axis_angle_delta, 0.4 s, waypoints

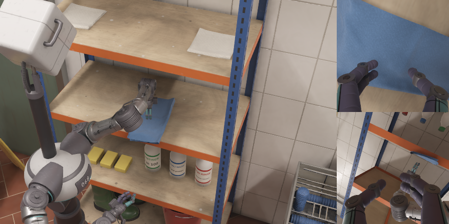R 301 19 975, 25 97 0, -85 22 -48, 18, tips 0 -15 96, 8 14 96, -8 14 96. L 203 443 1006, -1 7 -100, -32 94 7, 38, tips 0 25 96, 8 -24 97, -8 -24 97. Camera 796 -934 2342, -26 70 -66, 94 35 1

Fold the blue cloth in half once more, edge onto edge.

right position: 0.0 0.0 0.0; rotation: 0.17 -0.20 0.97 0.1; gripper: 1.7; thumb: 0.0 0.0 0.0; index: 0.0 0.0 0.0; middle: 0.0 0.0 0.0
left position: 0.4 -6.1 -0.1; rotation: 0.76 0.61 -0.22 28.4; gripper: 3.9; thumb: 0.0 0.0 0.0; index: 0.0 -0.1 0.0; middle: 0.0 0.0 0.0
